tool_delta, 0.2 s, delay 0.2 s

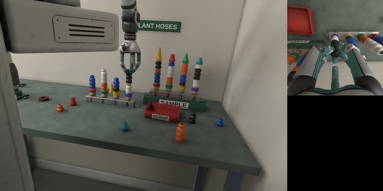R -65 173 876, 0 100 0, -42 0 91, 18, tips 0 -15 145, 16 -6 147, 11 13 146, -10 15 146, -16 -5 146. Base. Camera 1231, 2 33 94, 100 -6 0

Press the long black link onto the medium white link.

R500500517500500500518t500533472i454516450m471462452r527462453l546515452 B500500500
